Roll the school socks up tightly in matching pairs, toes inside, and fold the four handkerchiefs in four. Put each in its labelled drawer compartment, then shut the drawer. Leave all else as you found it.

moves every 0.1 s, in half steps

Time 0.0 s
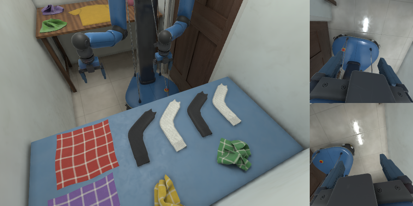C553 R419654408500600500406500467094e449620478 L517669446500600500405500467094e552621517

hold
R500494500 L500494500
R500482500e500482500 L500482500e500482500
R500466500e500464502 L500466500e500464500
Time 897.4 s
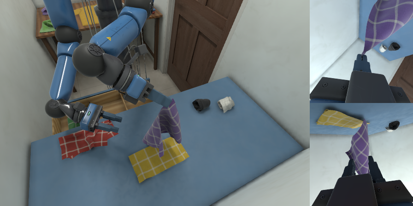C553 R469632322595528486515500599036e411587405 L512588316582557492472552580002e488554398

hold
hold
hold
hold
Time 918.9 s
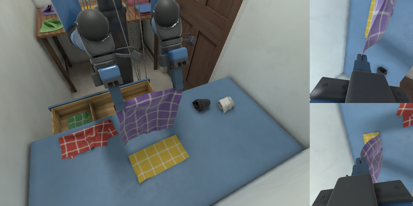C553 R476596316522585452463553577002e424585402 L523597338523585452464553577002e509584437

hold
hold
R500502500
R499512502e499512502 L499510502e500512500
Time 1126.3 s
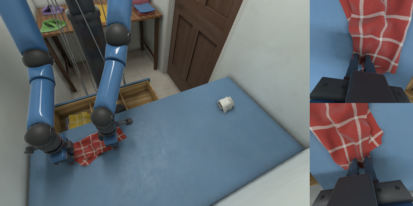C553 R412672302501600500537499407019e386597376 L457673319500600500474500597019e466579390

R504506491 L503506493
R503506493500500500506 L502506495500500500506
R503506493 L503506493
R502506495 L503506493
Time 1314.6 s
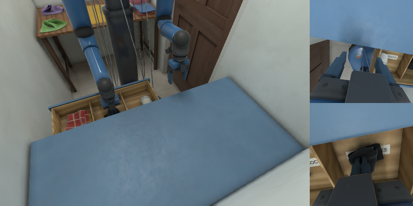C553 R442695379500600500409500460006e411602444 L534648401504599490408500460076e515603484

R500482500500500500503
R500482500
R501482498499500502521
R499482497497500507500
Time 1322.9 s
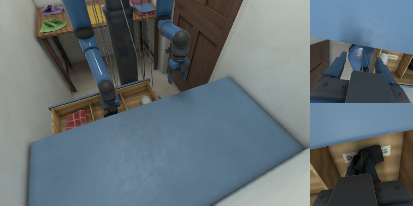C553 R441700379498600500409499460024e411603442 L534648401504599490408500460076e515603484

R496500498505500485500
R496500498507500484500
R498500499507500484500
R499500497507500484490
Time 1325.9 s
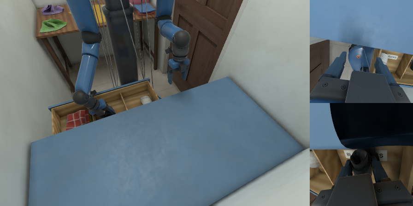C553 R436698377538591517417542463051e422604435 L534648401504599490408500460076e515603484

R493496497498500504506
R493496497498500504500
R493496497498500504505
R495496498498500504500
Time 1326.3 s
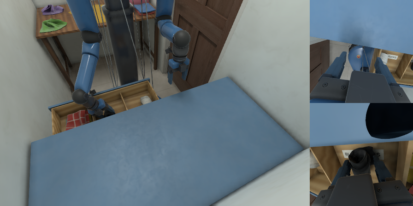C553 R434697376535592516416538463062e422604436 L534648401504599490408500460076e515603484

R495496498498500504504
R495496498
R495496498499500502500
R495498498
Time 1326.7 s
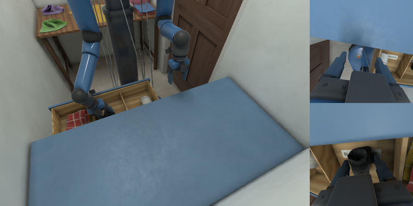C553 R433696375533593515415537462066e422604437 L534648401504599490408500460076e515603484

R496498500499500502500
hold
R500500500500500500503
hold
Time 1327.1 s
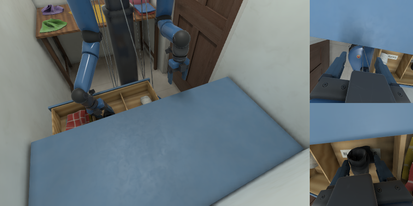C553 R433696375533593515415536462066e422604437 L534648401504599490408500460076e515603484

hold
hold
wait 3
R500498500499500502500
R498496499498500504497
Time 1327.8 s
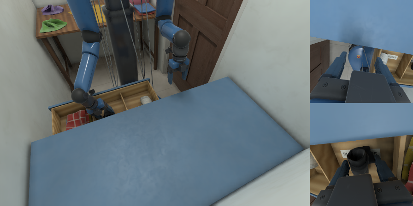C553 R433696375532593514414535462069e422604437 L534648401504599490408500460076e515603484

R496496498498500505500
R495496498497500507494
R492494499497500507500
R493494497497500507492
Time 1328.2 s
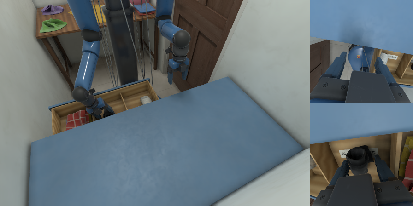C553 R431695375528595512413530462069e422604439 L534648401504599490408500460076e515603484

R493494497497500507500
R495496498497500507500
R495496498498500505500
R496498498498500504500
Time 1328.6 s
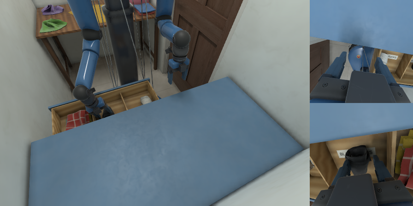C553 R430694374523597510412525461061e421603440 L534648401504599490408500460076e515603484

hold
hold
hold
R499496502
R497494501
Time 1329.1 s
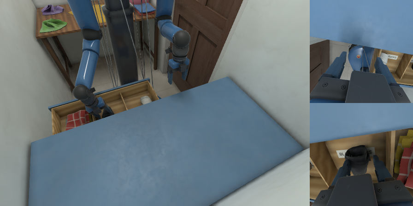C553 R430694374522597510411524461061e421603441 L534648401504599490408500460076e515603484

R498492499
R496488498
R496486498
R498486499
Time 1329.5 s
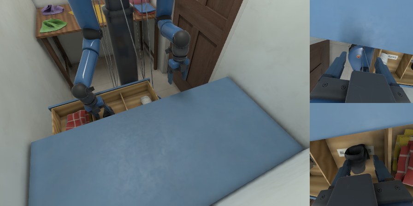C553 R429692374522597510411524461061e422603441 L534648401504599490408500460076e515603484

R500486500499500502500
R498486499498500504500
R498486499498500504500
R500486500498500504500
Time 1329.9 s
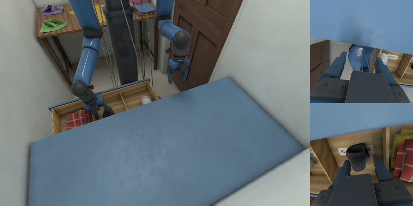C553 R429688374520598509411522461061e421603443 L534648401504599490408500460076e515603484

R500486500498500504500
R499488502498500504500
R500488500498500504500
R502488501498500504500
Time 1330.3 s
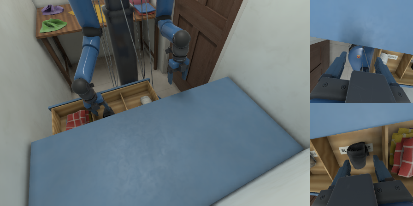C553 R429686374517598508410519460061e421602445 L534648401504599490408500460076e515603484

R502490501
R500494500499500502500
hold
hold
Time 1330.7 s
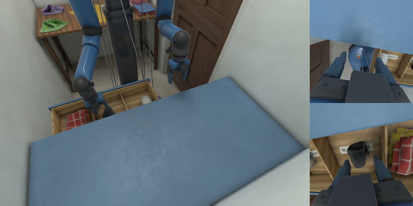C553 R429684374516599507410517460061e421602446 L534648401504599490408500460076e515603484

R502492501499500502500
R504482500498500505500
R507472499497500507500
R509466500496500509500
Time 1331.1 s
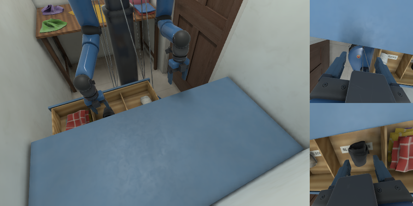C553 R430681374512599505409513460061e419602448 L534648401504599490408500460076e515603484

R511460500496500509500
R511456500495500511500
R510458498495500511500
R510464498496500509500
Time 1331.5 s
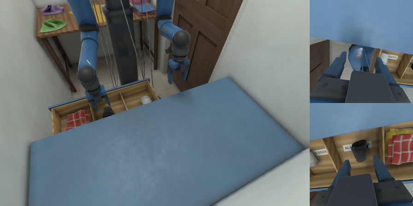C553 R432672374505600502409505460061e415601450 L534648401504599490408500460076e515603484

R507472499497500507500
R504480500
R503490499499500502500
hold
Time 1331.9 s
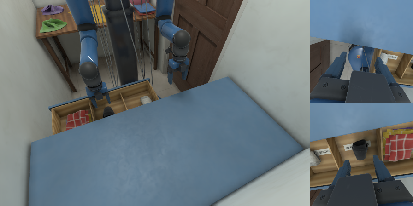C553 R433667373500600500408500460061e414601451 L534648401504599490408500460076e515603484

hold
B499500500
B493500500
R499498502 B481499500
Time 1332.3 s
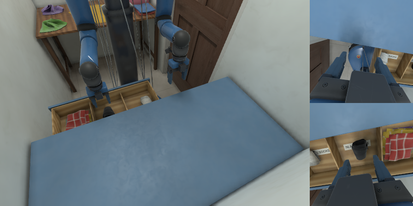C553 R433667374500600500408500460061e413601452 L534648401504599490408500460076e515603485

B468498500
B457497500
B448496501
B442496501
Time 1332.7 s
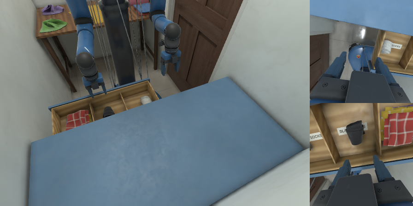C553 R423667393500600500409500460061e405601468 L524648421504599490409500460076e507603501

B440496500
B441496500
B446496500
B453496500
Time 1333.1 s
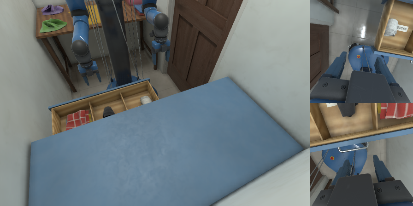C553 R411666416500600500409500460061e392601491 L512648444504599490409500460076e494603524

B462497501
B473498501
B486499500
hold
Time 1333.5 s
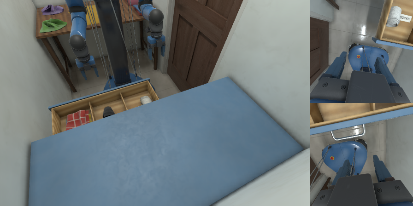C553 R406666425500600499409500459061e386601502 L507647453504599490409500459076e488603535

hold
hold
R500500500
hold
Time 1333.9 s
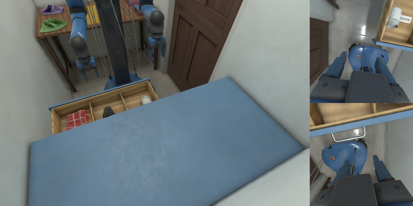C553 R407667424500600500409500459061e386601501 L508648452504599490409500459076e488603535

hold
hold
hold
hold
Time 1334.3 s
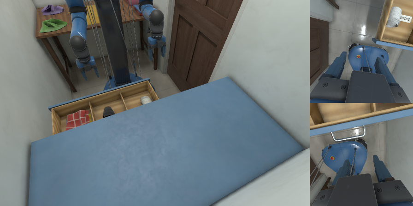C553 R407667424500600500409500459061e386601502 L507648452504599490409500459076e488603535

R502500501497496501500
R502500501495490502497
R502500501492484503500
R504500500490480502500
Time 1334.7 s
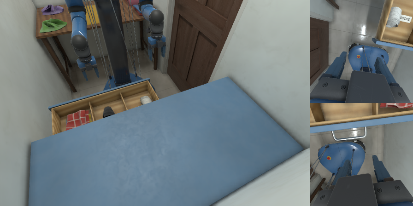C553 R407667424499600496412497453058e385600503 L507648452504599490409500459076e488603535

R507500499489476504500
R507502499487474505495
R506504501487474505500
R506504501487474505500
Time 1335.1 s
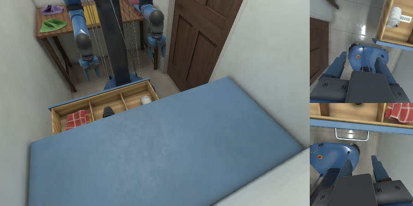C553 R409667424497599485424488436053e381599506 L507648452504599490409500459076e488603535

R506504501487474505500
R507506499487474505496
R507506499487472505500
R507508499488472503500
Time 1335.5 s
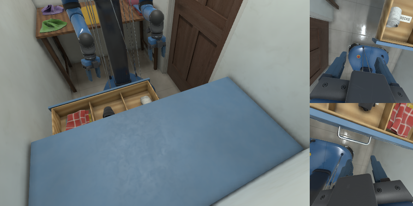C553 R410669424497597475440478423049e376597508 L507648452504599490409500459076e488603535

R505508498488474503500
R506508501487474505496
R506508501487474505500
R507510499487474505497
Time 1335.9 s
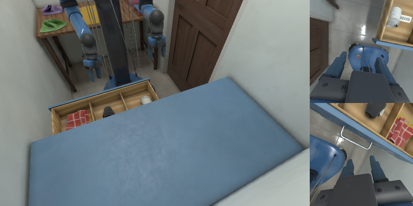C553 R412671424500594465458468415042e372595510 L507648452504599490409500459076e488603535

R507512499487474505500
R507510499487472505500
R507510499487472505500
R506514501487474505496
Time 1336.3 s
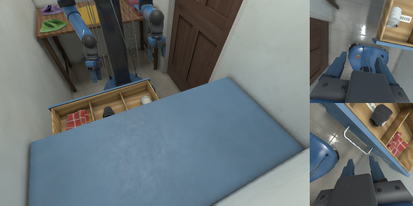C553 R413674424504590456478458412038e369594511 L507648452504599490409500459076e488603535

R506514501488474503500
R506514501488474503500
R507514499487474505500
R506514501487474505495
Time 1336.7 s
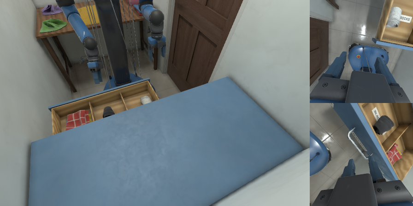C553 R415677423511585449497449414033e367593512 L507648452504599490409500459076e488603535

R506516501487474505500
R504518500487474505500
R507516499487472505500
R506516501487472505496
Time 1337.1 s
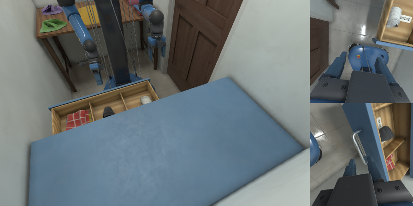C553 R416681423519580444517441421029e368592514 L507648452504599490409500459076e488603535

R506518501489474506500
R506520501489476504500
R508522493493482501500
R508524488496490500500
